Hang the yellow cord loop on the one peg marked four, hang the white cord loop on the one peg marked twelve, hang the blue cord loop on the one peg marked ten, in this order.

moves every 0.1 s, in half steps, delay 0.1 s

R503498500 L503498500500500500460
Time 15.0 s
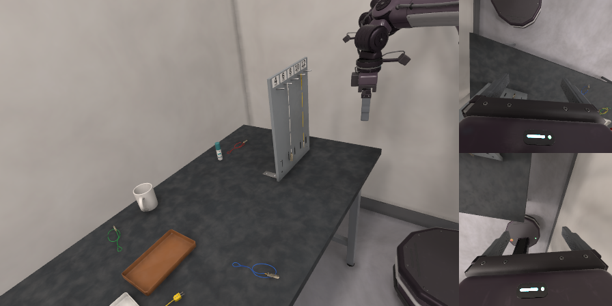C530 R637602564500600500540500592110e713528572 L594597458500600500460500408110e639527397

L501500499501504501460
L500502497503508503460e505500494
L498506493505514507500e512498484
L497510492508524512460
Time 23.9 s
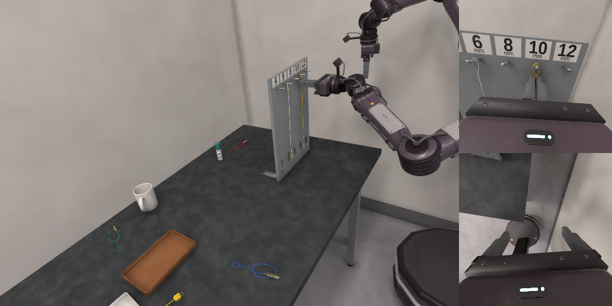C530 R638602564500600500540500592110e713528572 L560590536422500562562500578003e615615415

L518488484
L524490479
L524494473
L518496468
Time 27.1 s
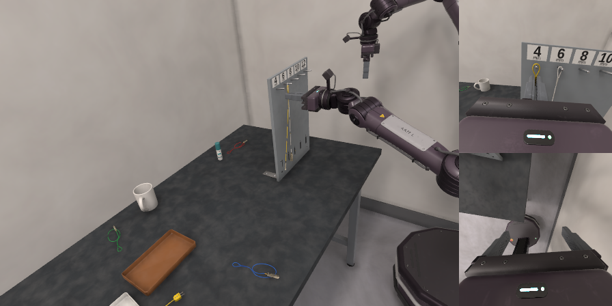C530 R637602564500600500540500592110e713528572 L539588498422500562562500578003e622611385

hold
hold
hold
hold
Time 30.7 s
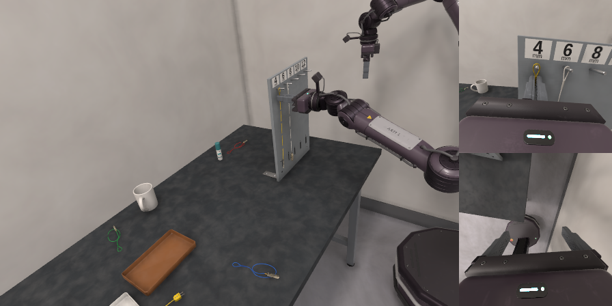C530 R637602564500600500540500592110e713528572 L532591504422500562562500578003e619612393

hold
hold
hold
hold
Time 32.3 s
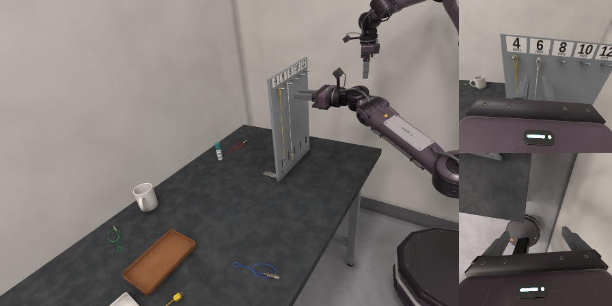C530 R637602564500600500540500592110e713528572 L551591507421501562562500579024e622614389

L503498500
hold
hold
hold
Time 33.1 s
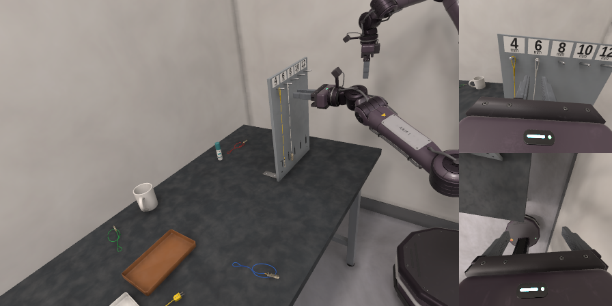C530 R638601564500600500540500592110e713528572 L548591509421500562562500579024e620614392

L473500524
L477498519
L485498513
L493498507
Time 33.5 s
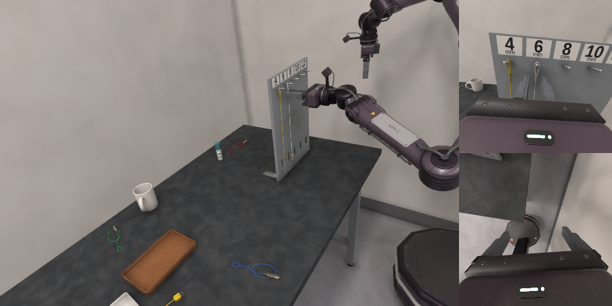C530 R637602564500600500540500592110e713528572 L542591514421500562562500579024e618614398

L499498501
hold
L501498499501502499476
hold
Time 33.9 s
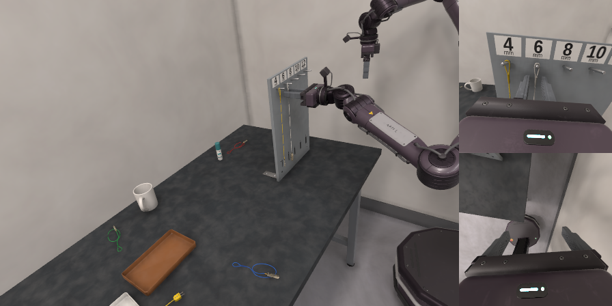C530 R638602564500600500540500592110e713528572 L542591514422500562562500578024e618614399

L501500499500500500500
hold
hold
hold
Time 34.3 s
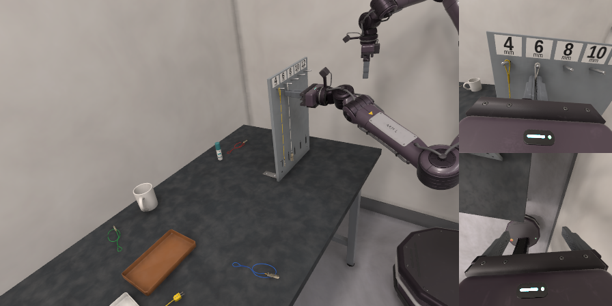C530 R637602564500600500540500592110e713528572 L542591514422501562562500578003e618614399

hold
hold
L504496498
L506494497
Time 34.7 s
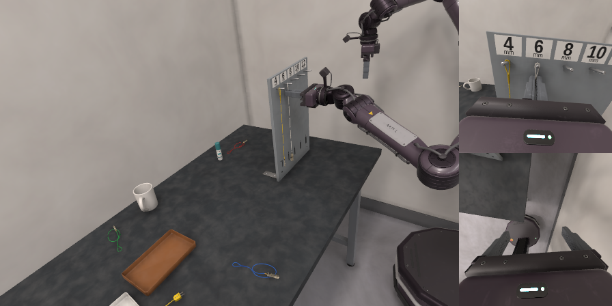C530 R637602564500600500540500592110e713528572 L542591514422501562562500578003e618614399

L508488494500500503500
L514486491
L523488486
L530490484
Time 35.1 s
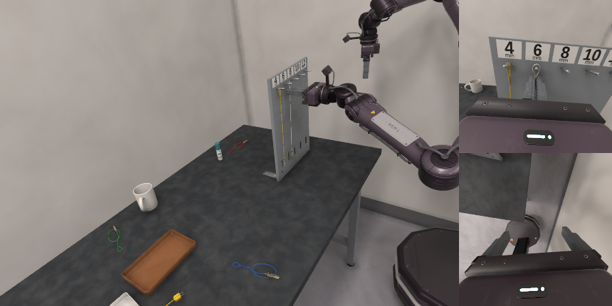C530 R637602564500600500540500592110e713528572 L545589512422500562562500578003e619614396

L537492498
L545496516
L549498539
L551498554
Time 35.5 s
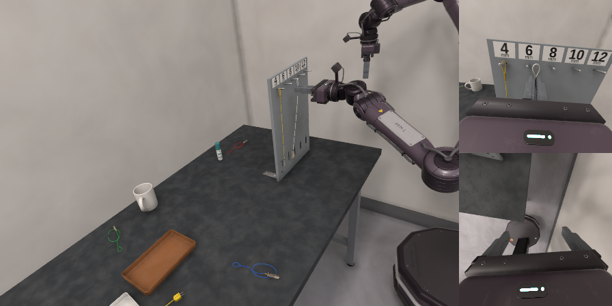C530 R638601564500600500540500592110e713528572 L553588516422500562562500578003e618615398

L551498560
L551498560
L551498560
L551498560
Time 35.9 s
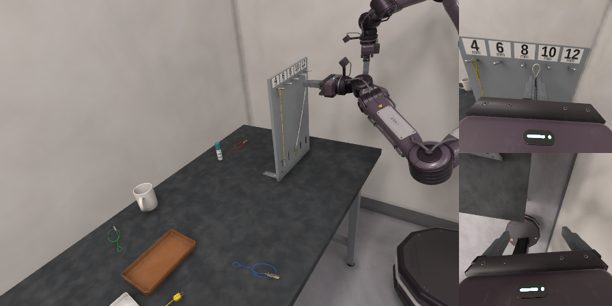C530 R638602564500600500540500592110e713528572 L564588529422500562562500578003e616615409

L548498557
L543498550
L533498538
L522498523
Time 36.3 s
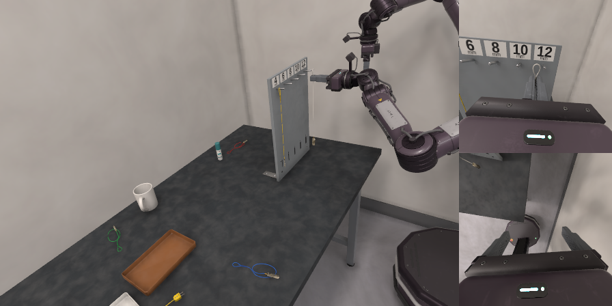C530 R638602565500600500540500592110e713528572 L573588541422500562562500578003e614613421

L512498508
hold
hold
hold
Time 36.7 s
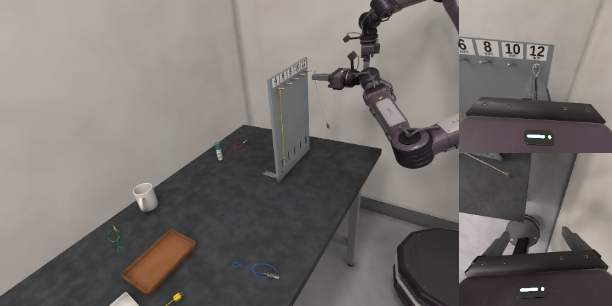C530 R638602564500600500540500592110e713528572 L574588542422500562562500578003e614613422

hold
hold
L501500496
hold
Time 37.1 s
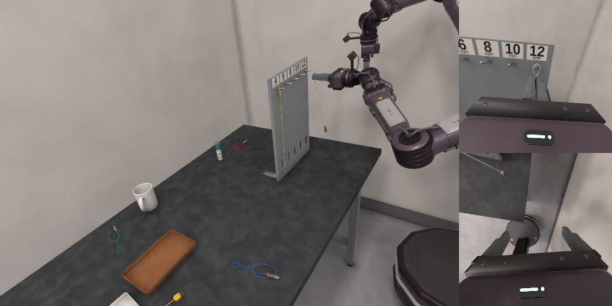C530 R638602564500600500540500592110e713528572 L574588542422500562562500578003e614613422

hold
hold
hold
hold
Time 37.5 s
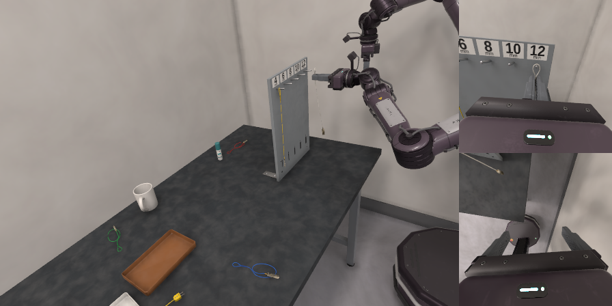C530 R638602564500600500540500592110e713528572 L574588542422500562562500578003e614613422

hold
hold
hold
hold
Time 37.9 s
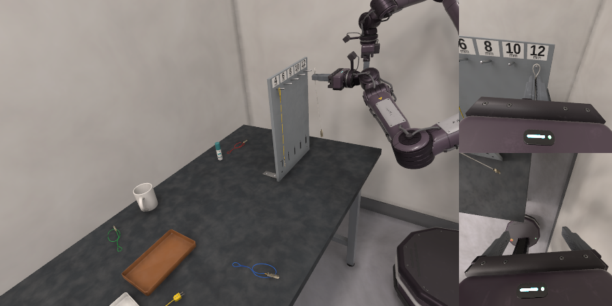C530 R638602564500600500540500592110e713528572 L574588542422500562562500578003e614613422

hold
hold
hold
hold
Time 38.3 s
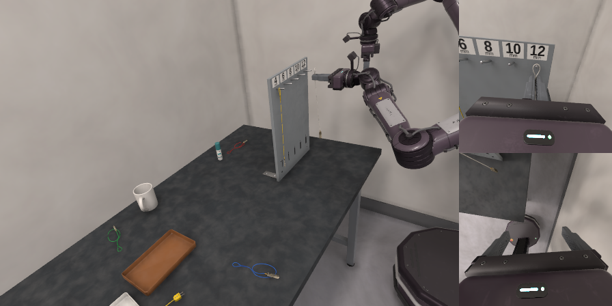C530 R638602564500600500540500592110e713528572 L574588542422500562562500578003e614613422

L500498500
L499498501
L496498504
L495498506501498499500
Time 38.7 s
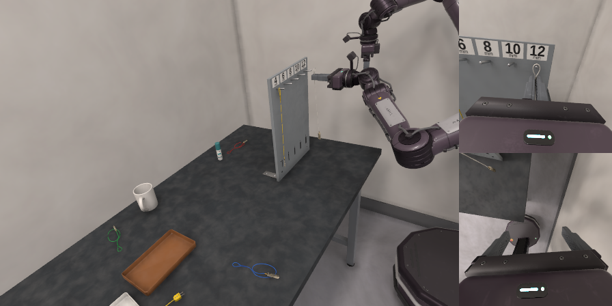C530 R638602564500600500540500592110e713528572 L573588543422500562562500578003e614613423

L490498508
L488500510
L485502511
L485502511
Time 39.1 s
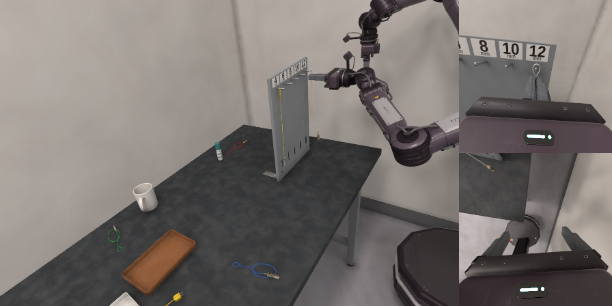C530 R638602564500600500540500592110e713528572 L570589545421500562562500579003e614613425

L486504509
L489508506
L494508503
L499506501
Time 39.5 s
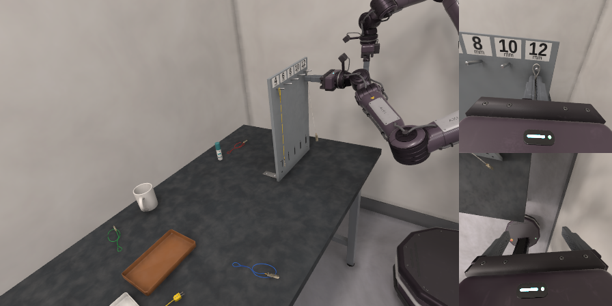C530 R638602564500600500540500592110e713528572 L568590548421500562562499579003e614613427

hold
hold
hold
hold
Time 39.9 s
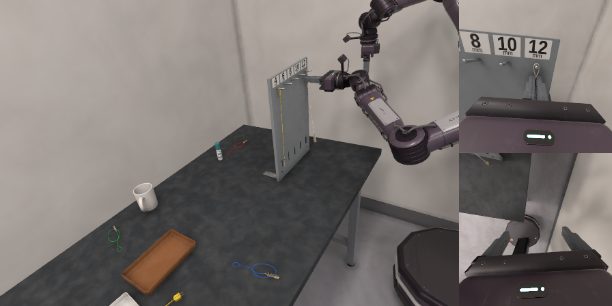C530 R638602564500600500540500592110e713528572 L567591548421500562562499579003e614613427

hold
hold
hold
hold
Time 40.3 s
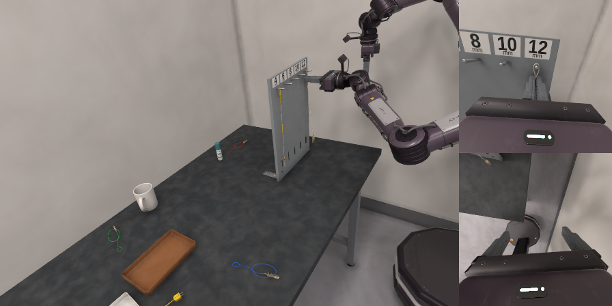C530 R638602564500600500540500592110e713528572 L567591548421500562562499579003e614613427

L501498496
hold
hold
hold
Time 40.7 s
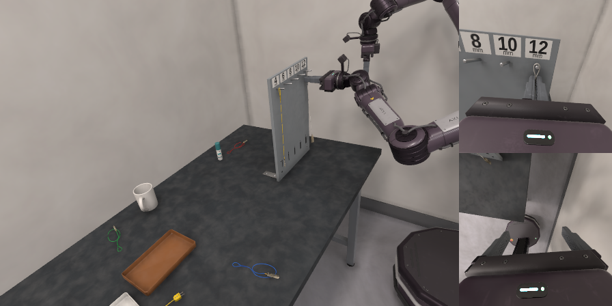C530 R638602564500600500540500592110e713528572 L567591548421500562562499579003e614613427

hold
hold
hold
hold
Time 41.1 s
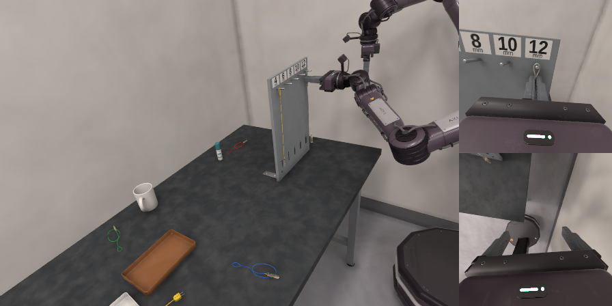C530 R638602564500600500540500592110e713528572 L567591548421500562562499579003e614613427

hold
hold
hold
hold
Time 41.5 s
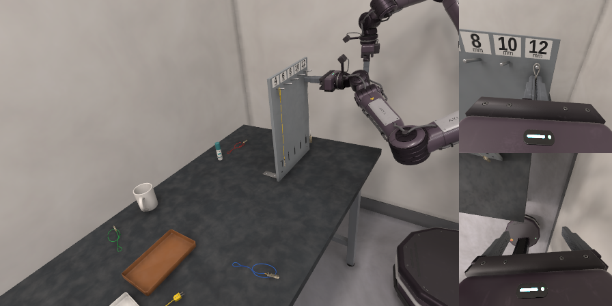C530 R638602564500600500540500592110e713528572 L567591548421500562562499579003e614613427

hold
hold
hold
hold
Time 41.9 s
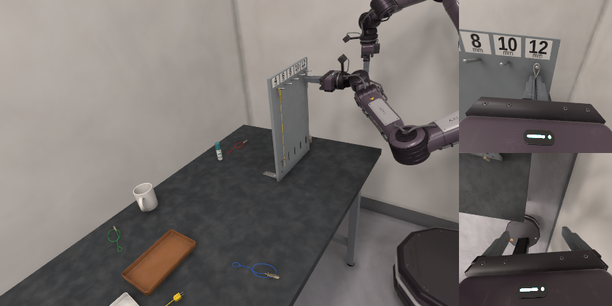C530 R638602564500600500540500592110e713528572 L567591548421500562562499579003e614613427

hold
hold
hold
hold
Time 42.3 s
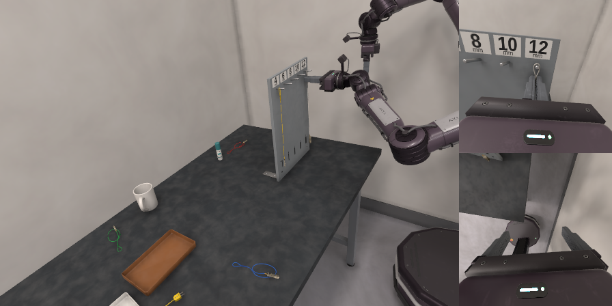C530 R638602564500600500540500592110e713528572 L567591548421500562562499579003e614613427

hold
hold
hold
hold
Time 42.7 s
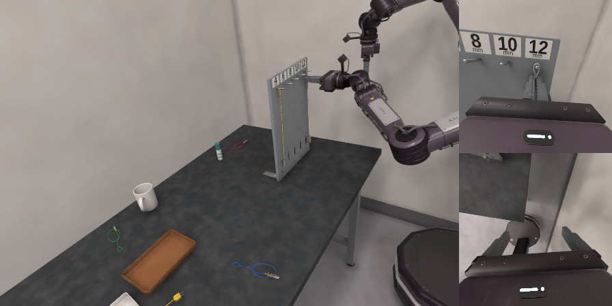C530 R638602564500600500540500592110e713528572 L567591548421500562562499579003e614613427

hold
hold
hold
hold
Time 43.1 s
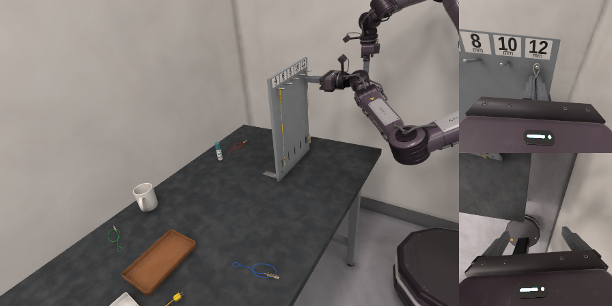C530 R638602564500600500540500592110e713528572 L567591548421500562562499579003e614613427

hold
hold
hold
hold
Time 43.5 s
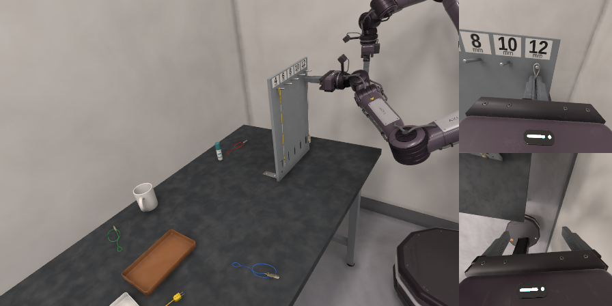C530 R638602564500600500540500592110e713528572 L567591548421500562562499579003e614613427

hold
hold
hold
L503498497500500500521
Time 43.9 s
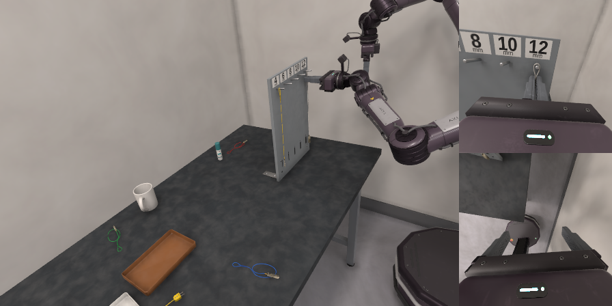C530 R638602564500600500540500592110e713528572 L567591548421500562562499579003e614613427

hold
hold
hold
hold
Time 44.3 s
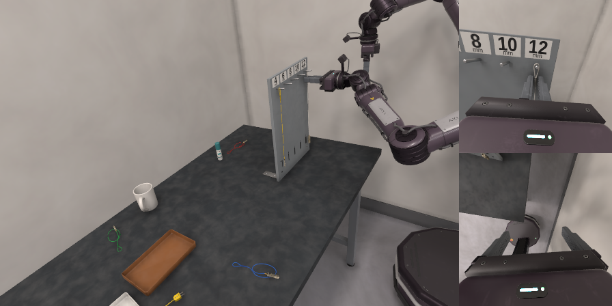C530 R638602564500600500540500592110e713528572 L567591548421500562562500579024e614613427

hold
L503498497
L508498491
L518500484e502510491
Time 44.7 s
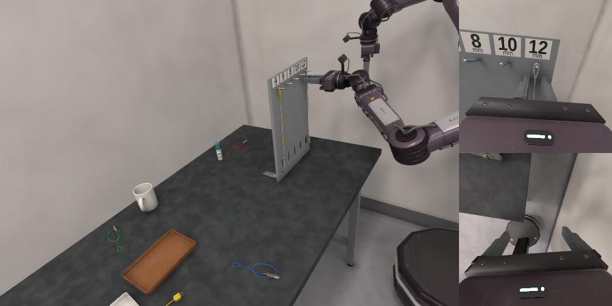C530 R638602564500600500540500592110e713528572 L568591547421500562562500579024e614613426

L527500476
L531498469499500501500
L528498458
L519500444
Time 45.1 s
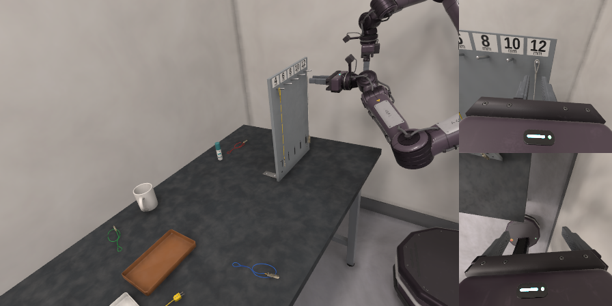C530 R638602564500600500540500592110e713528572 L574591541421500562562501579024e614614421

L505500423
L494498408
L488498400
L482504397
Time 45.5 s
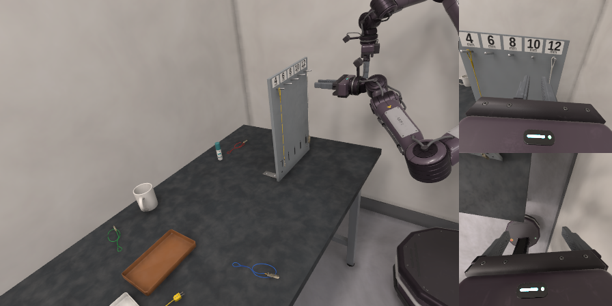C530 R638602564500600500540500592110e713528572 L573591522421500562562500579024e617615401

L478514402
L477524403499500499500
L476536405495498493500
L474546404492496488500
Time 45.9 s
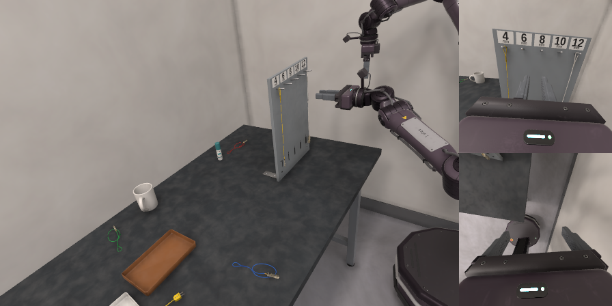C530 R637602564500600500540500592110e713528572 L568597500421503561561500579024e626610379

L474552404486492482500
L474554404482490475500
L474554404480490471500
L476554402479488470500
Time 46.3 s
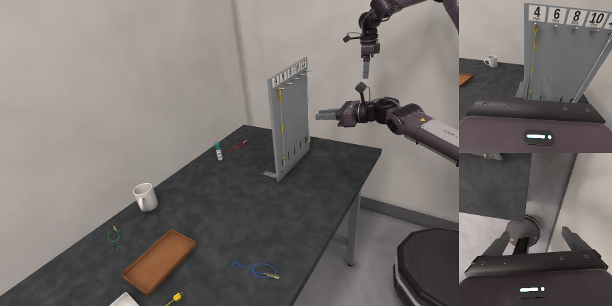C530 R638601564500600500540500592110e713528572 L562609479420524555556500583024e636599364

L477554401479488470500
L478554399482488470500
L478554399483488468500
L478552402483488468500
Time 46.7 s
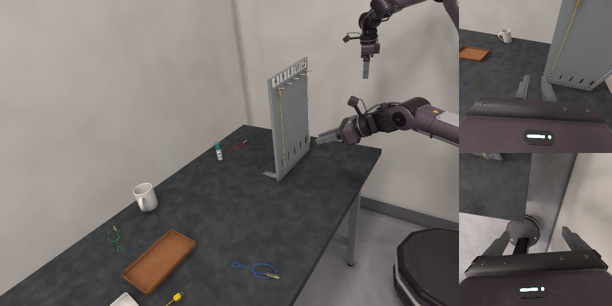C530 R637601564500600500540500592110e713528572 L557621456424549543549500587024e642589357

L478552402483488468500
L480552400483488468500
L481552402483488468500
L484552407484488467500
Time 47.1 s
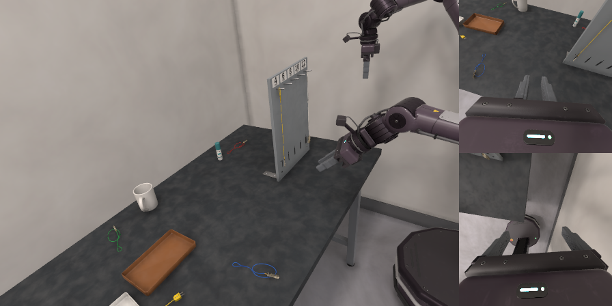C530 R637601564500600500540500592110e713528572 L552633434435571529540500591024e644587356

L489552423486490468500
L495550444486490468500
L500550467487488467500
L506550487487488467500e442530552
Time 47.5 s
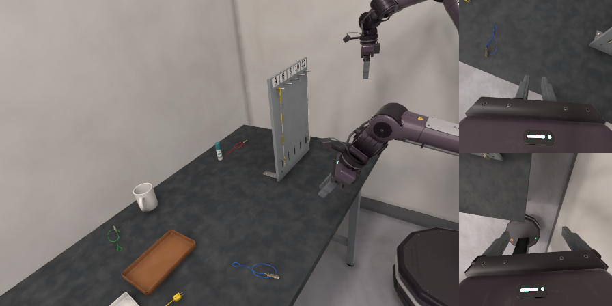C530 R637601564500600500540500592110e713528572 L550645421454587517533499595024e637593361

L511550497487488467500e442514555
L511544499489490468500e447494552
L511542499490490469500e450470549
L510538498492490471500e451460550
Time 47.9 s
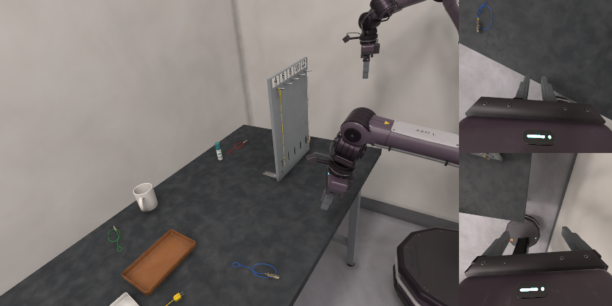C530 R637602564500600500540500592110e713528572 L552656421476597506525500597024e626591372

L510538498492490471500e456462554
L510538498493490472500e456466560
Re493498502 L508528497496492478500e466476553
L507518498497496486500e476488538
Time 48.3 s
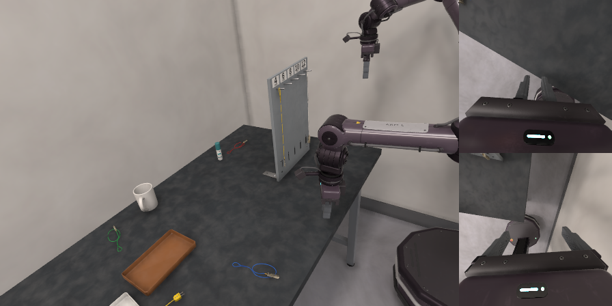C530 R637601564500600500540500592110e713528573 L553664420497600501518499598024e618584382

L506508500498498493500e484494523
hold
hold
hold
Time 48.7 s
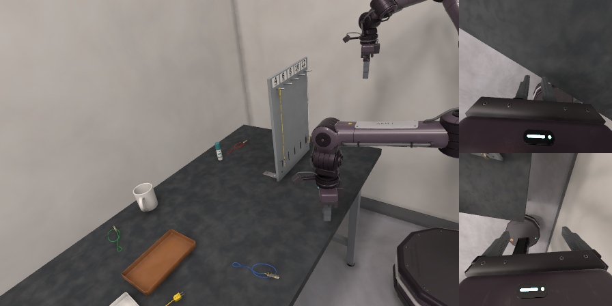C530 R637601564500600500540500592110e713528572 L553665420500600500517500599024e617583385

L503498500
hold
hold
L503498503
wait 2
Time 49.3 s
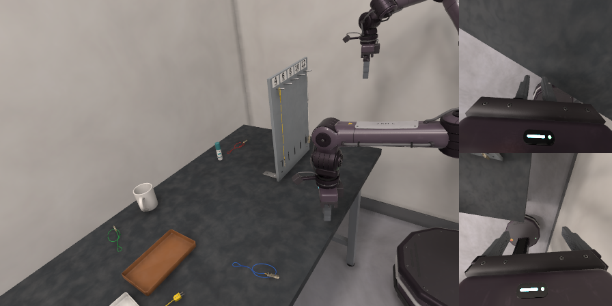C530 R637602564500600500540500592110e713528572 L553665420500600500517500599024e617583385

L504498501
hold
B501502499
B503508498
B506517495
B510527492
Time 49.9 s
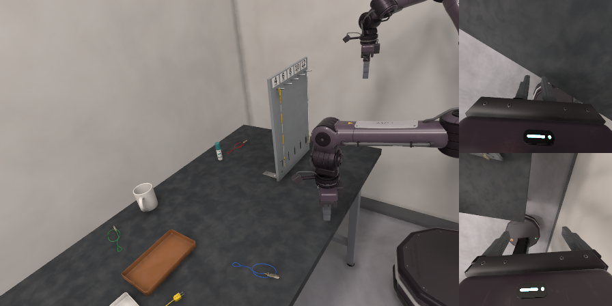C530 R637602563500600500540500591110e711528570 L552664420500600500517500598024e613583383

B513536489
B516543487
B519549485
B521554483
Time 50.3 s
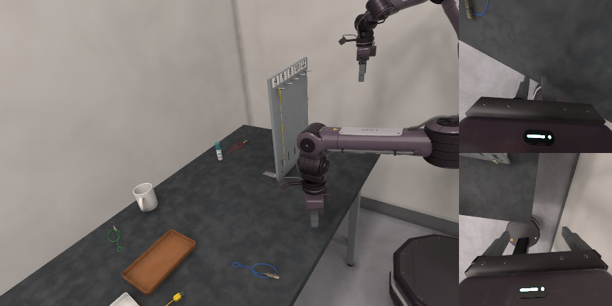C530 R627602553500600500544500590110e701528556 L538665413500600500521500598024e596583373

B522557482
B522558482
B522558482
B522557483
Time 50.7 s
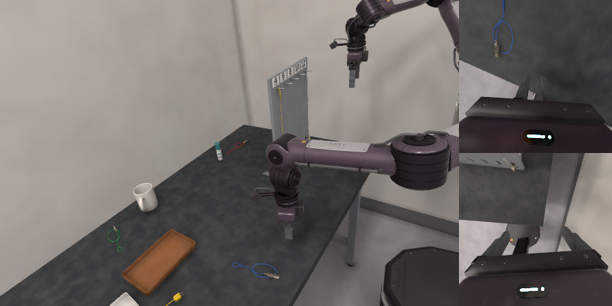C530 R613602539500600500549500587110e687528538 L516665403500600500526500596024e572583361

B521555483
B519550485
B517544486
B514537489
